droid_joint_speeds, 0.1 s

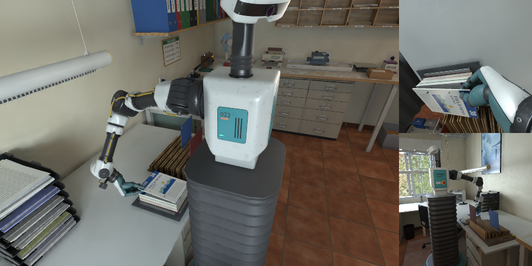R joints -51 70 86 105 -66 26, 4 -457 88, -57 77 -28, 20 -19 -96, 0, tips 15 38 124, 21 51 126, 4 50 125, -13 51 122, -26 52 107. Torso joints 439. Base. Camera 611 134 864, -79 -35 -51, -39 92 -4

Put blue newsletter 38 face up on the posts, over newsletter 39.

[0.16, -0.09, -0.19, -0.07, -0.17, -0.10, 1.00, -0.006, -0.025, -0.003, 0.002, 0.043, 0.005, -0.001, 0.023, 0.003, -0.001, 0.027, 0.001, 0.000, 0.025, 0.000, 0.000, 0.000, 0.000, 0.00]
